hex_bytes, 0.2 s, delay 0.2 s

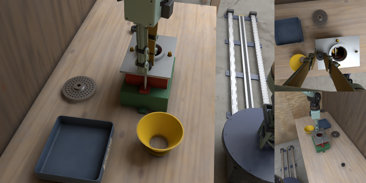R 31 545 652, 0 100 0, 42 0 91, 34. Camera 1555, 1 72 70, 100 -1 0

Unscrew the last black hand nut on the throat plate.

8008008008007FF547DC4
